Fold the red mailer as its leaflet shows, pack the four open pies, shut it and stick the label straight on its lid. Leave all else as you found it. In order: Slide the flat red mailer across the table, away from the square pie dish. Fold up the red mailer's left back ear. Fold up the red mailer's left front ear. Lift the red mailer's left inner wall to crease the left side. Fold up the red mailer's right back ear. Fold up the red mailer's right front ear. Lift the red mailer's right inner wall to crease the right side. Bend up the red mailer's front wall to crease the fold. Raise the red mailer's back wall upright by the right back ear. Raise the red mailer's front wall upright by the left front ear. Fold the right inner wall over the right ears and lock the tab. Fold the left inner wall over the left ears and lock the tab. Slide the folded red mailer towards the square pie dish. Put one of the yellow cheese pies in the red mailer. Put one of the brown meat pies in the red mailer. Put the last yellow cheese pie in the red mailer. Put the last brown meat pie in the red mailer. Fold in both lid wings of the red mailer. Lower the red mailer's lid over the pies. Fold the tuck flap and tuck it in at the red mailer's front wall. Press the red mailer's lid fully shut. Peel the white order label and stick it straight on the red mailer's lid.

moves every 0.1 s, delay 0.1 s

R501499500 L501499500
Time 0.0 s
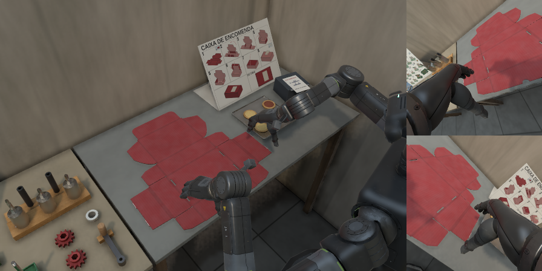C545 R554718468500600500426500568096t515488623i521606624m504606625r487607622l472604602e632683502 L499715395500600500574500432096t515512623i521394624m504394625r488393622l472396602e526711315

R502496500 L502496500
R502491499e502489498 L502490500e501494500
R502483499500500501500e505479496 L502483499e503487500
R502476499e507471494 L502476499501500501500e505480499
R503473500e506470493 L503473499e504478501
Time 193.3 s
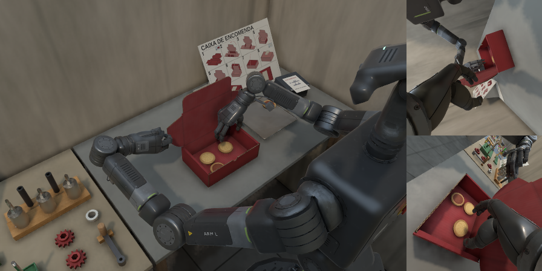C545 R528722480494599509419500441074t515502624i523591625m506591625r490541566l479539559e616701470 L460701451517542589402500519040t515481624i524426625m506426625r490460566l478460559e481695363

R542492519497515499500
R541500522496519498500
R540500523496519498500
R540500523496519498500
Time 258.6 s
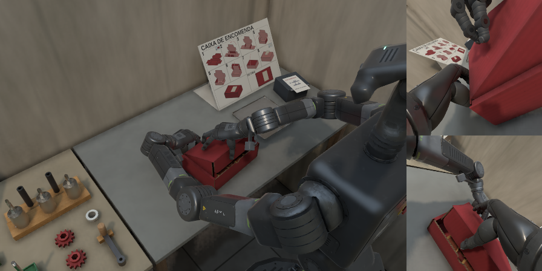C545 R512719450485599505406484531088t518495625i524598627m506597625r490541563l479540557e611688477 L490742473531593522434538435018t515470624i524437625m506437626r490459566l479461560e494698383

R503507499501500501500t498511501i500498500m500498500
R503506498t498512501i500496500m500497500
R502503499t497506500i500497500m500499500
Rt498506500
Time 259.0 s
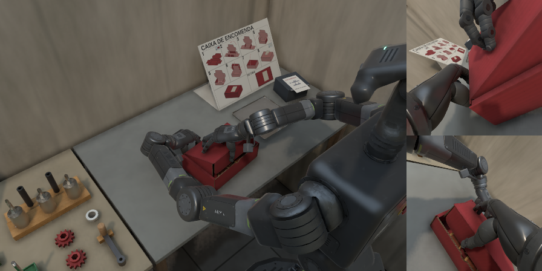C545 R512721449485599505406484531083t517499625i524599626m506596625r490541562l479540556e612690476 L490742473531593522434537435018t515470624i524437625m506437626r490459566l479461560e494698383

Rt498508500i500495501m500498500
Rt498511501i500494501m500496500
R501501500500500500500t498512501i500493501r500500499l500500499 Li501499500
R502502499t498513501i500492501m500495500r500501498
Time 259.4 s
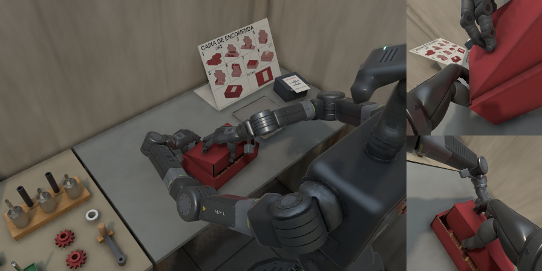C545 R512721449484599506407483531081t517500625i524598626m506595625r490541562l479540556e612690476 L490742473531593522434538435018t515470624i524437625m506437626r490459566l479461560e494698383

R503504498501500501500t499510500i500494500m500496500l500501498
R504506498t499505500i500496500m500498500
R504507497 Li500499500
Rt499501500i500499500m500499500l500499501
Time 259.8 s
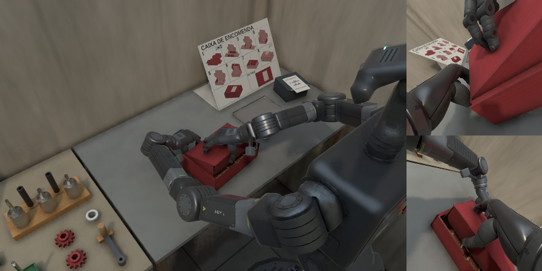C545 R513723448482598507407481531080t517502625i524598625m506596625r490542560l479541554e613692476 L490742473531593522434538435018t515470624i524437625m506437626r490459566l479461560e494698383

Rt499500500i500500501m500499500l500499501
Rt499499501i500501501m500500501
Rt498500501i500501501m501501501
Rt498500500i500502500m501502500
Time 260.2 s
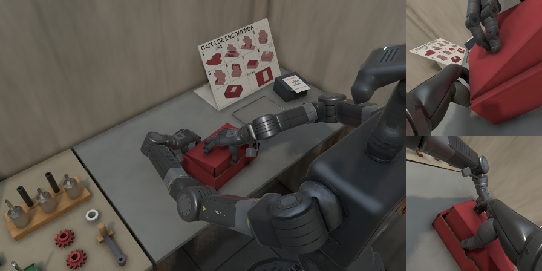C545 R514723448482598507407481532088t519496625i523600625m505597625r490542560l478540555e614692476 L490742473531593522434538435019t515470624i524436625m506437626r490459566l479461560e494698383

Rt497500501i500503500m501503500
R500500501500499500500m500503500
Rt497502501 Li500499500
Rt497505501m500501500
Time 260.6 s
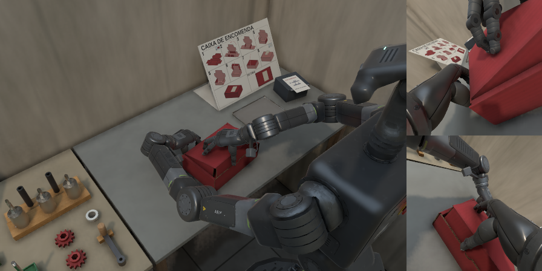C545 R513724448482598506407481531094t518493625i523604625m506601625r490542560l478540555e614692476 L490742473531593522434538435019t515470624i524436625m506437626r490459566l479461560e494698383

hold
Rt496500500i501499501r500499506l501499504
Rt497501500i500498501m500498500
Rt498506501i500495501m500496500r500499502l501500502
R505498501500500501500t499511502i500494501m500494500r500500497l501500497
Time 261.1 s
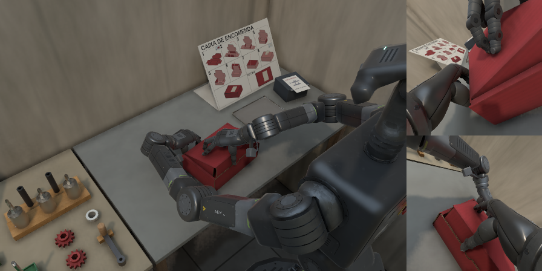C545 R513724448482598506407481531094t516493625i523603625m506600625r490541565l479539559e614692476 L490742473531593522434538435019t515470624i523436625m506437626r490459566l479461560e494698383

R516495502501500503500t499509502i500495501r500500497l501500497
R527492503502500505500t498507501r500500497l501500497 Li501499501
R532490503502500506500t498502500m500499500r500500497l500500498e534498508
R528490502502500506500r500500498
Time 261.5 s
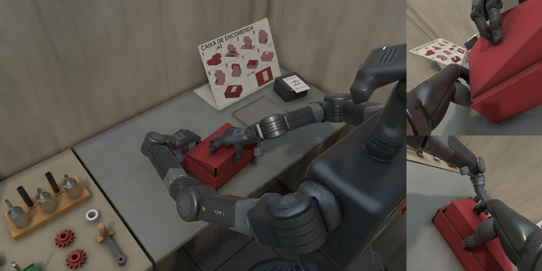C545 R521721449477597508408475531081t515501626i523598626m506595625r490540561l479539555e623692478 L491742473531593522433538436019t515470624i524435626m506437626r490459566l479461560e494699382

R519495501502500505500t500497499m500502500r500500501l500500501 Li500501500
R509500500501499504500t500497498i500499499r500500506l500500505
R503504499501500503500t500499500i500501500m500499501r500500505
R500506498t500497499i500502499m500499500
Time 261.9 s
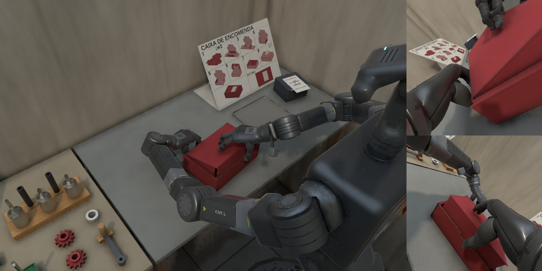C545 R526721450471595510410469530084t515498625i523597626m506597625r490540565l479539558e630693478 L491742473530593522433537435019t515470624i524436626m506437626r490459566l479461560e494699382

R501509497500500501500t499500500i500501500
R502511497t500508501i500496501m500497500r500500499l500500499
R503514497t500514501i500493501m500494500r500500497l500500497
R503514497t500506500i500496500m500497500
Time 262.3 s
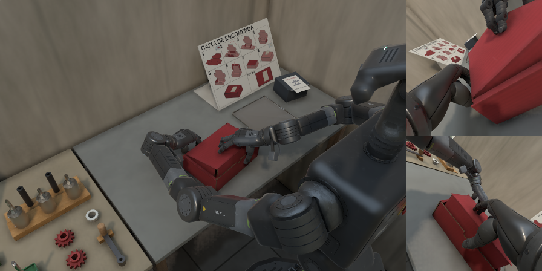C545 R526725449470595510410468530077t515504626i523597626m506594625r490540564l479539558e632696476 L491742473530593522433537436019t515470624i524436626m506437626r490459566l479461560e494699382

Rt500502500m500498500r500500497
Rt500490499i500502499m500504500r500500502l500500502
Rl500500502
Rm501504500
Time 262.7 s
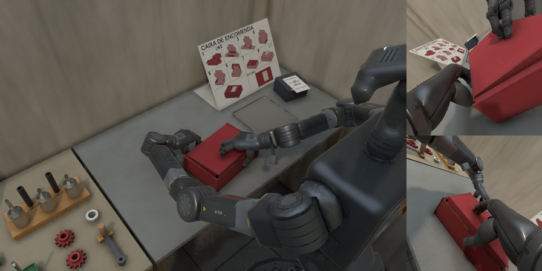C545 R527727448470595510410468530081t515500625i523596625m506596625r491540564l478539558e632697476 L491742473530593522433537436019t515470624i524436626m506437626r490459566l479461560e494699382

Rm500501500r500500502l500500501
hold
Ri500499500m500499500
R500498499
hold
hold
R500499499
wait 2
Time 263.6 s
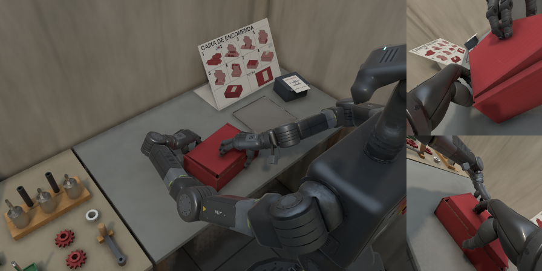C545 R527727448470595510410468530083t515498625i523596625m506596625r491540566l478539559e632697476 L491742473530593522433537436019t515470624i524436626m506437626r490459566l479461560e494699382

R501501499
R502503498
R502505498
R502506497
R502507498
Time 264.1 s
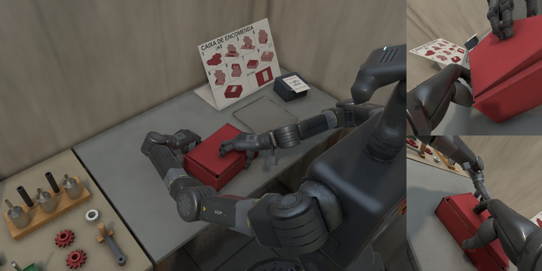C545 R527728448470595510410468530084t515498625i523596625m506597625r491540566l478539559e632698475 L491742473530593522433537436019t515470624i524436626m506437626r490459566l479461560e494699382

R502507497
R503507497500500499500m500498500
R503507497
Rm501496501
